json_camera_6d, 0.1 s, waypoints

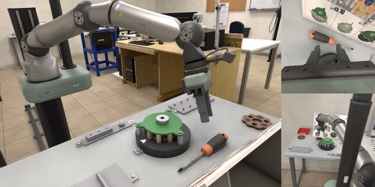R 185 60 529, 24 97 10, -49 21 -85, 42. Base. Camera 389, -6 -91 -40
{"arm": {"position": [0.185, 0.060, 0.529], "rotation": [0.839, -0.157, -0.521, -0.488, 0.206, -0.848], "gripper": 0.042}, "base": [0.000, 0.000, 0.000]}

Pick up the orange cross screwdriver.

{"arm": {"position": [0.202, 0.058, 0.532], "rotation": [0.950, -0.276, 0.149, 0.153, -0.008, -0.988], "gripper": 0.042}, "base": [0.001, 0.000, 0.000]}
